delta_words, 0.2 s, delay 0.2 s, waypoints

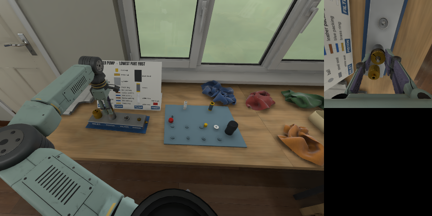R -287 479 495, 0 100 0, 6 0 -100, 36. Base. Camera 1321, 0 69 72, 100 0 0

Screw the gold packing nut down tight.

R right 1 up 1 cw 53 close 11 B500499500
